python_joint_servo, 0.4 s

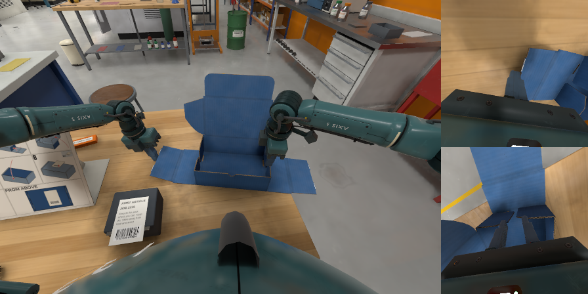R joints 78 33 -90 95 -106 83 -25, 489 -125 83, 10 -2 -99, -99 3 -10, 31. L joints 82 48 -106 77 -76 62 -159, 514 277 21, -1 -24 -97, -3 -97 24, 0. Torso joints 421. Base. Head 4 47. Camera 106 6 529, 68 5 -73, 7 -100 0
right.servo_j([1.360, 0.568, -1.564, 1.659, -1.855, 1.449, -0.432])
right.gripper.move(0.031)
left.servo_j([1.426, 0.835, -1.854, 1.337, -1.326, 1.075, -2.769])
left.gripper.move(0.000)
torso.move(0.421)
base.move(0.000, 0.000, 0.000)
head.move(0.070, 0.819)

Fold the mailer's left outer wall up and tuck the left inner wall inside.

right.servo_j([1.341, 0.564, -1.577, 1.638, -1.869, 1.426, -0.440])
right.gripper.move(0.032)
left.servo_j([1.356, 0.872, -1.721, 1.338, -1.096, 1.050, -2.910])
